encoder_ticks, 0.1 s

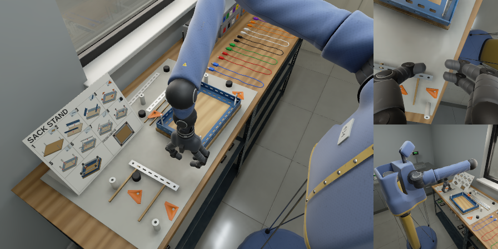R joints 100 26 -116 123 -68 -4 5, 578 -71 100, 0 -1 -100, -100 1 0, 38, tips 0 -33 164, 15 28 159, -15 28 159. Torso joints 803. Base. Camera 369 443 987, 24 -59 -77, -94 -35 -2
3182,2348,726,3452,1274,1998,2102,38,0,-33,164,15,28,159,-15,28,159,803,0,0,2048

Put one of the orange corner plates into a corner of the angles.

3174,2270,733,3416,1291,2002,1980,42,0,-34,160,15,30,160,-15,30,160,801,0,0,2048
